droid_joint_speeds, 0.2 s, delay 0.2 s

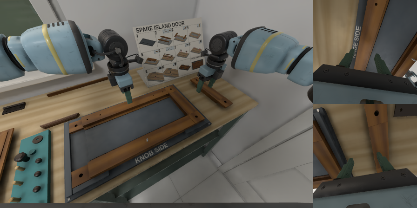R joints 126 28 -103 62 100 -83 4, 651 -239 64, 0 1 -100, 49 -87 -1, 68. L joints 131 26 -102 86 -80 83 -3, 566 126 92, 0 0 -100, -88 -48 0, 60. Torso joints 366. Base. Head 0 49. Camera 207 0 445, 66 0 -75, 0 -100 0

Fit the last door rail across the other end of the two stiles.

[-0.11, -0.06, 0.03, -0.34, -0.02, 0.02, -0.27, 0.38, 0.00, 0.00, 0.00, 0.00, 0.00, 0.00, 0.00, 0.46, 0.000, 0.000, 0.000, 0.00, 0.00, 0.00]
